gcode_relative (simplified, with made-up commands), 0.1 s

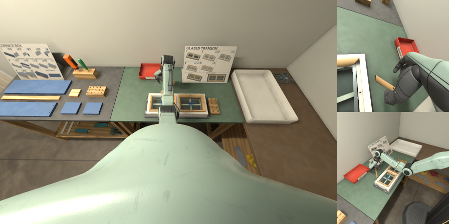R 744 49 93, -14 -22 -97, 72 65 -25, 43, tips 20 14 145, 20 100 148, 8 53 89, -14 49 80. Base. Head 0 62. Camera 94 0 814, 47 0 -88, 0 -100 0

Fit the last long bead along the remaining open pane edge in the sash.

G91 G1 X2.9 Y-3.4 Z-1.2 A0.6 B-0.5 C0.3 S31.6
M100 (thumb) 0.7 1.4 -1.6
M100 (index) 1.0 -3.3 -4.7
